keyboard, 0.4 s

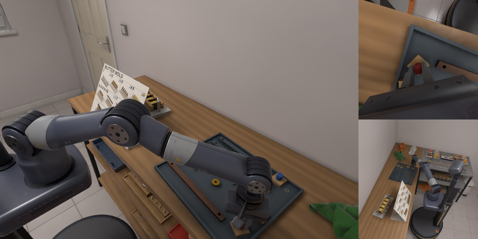R 184 613 330, 0 100 0, -96 0 29, 21. Base. Camera 649, 0 57 82, 100 0 0

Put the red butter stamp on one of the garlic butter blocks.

> a5 r24 w12 j1 x10
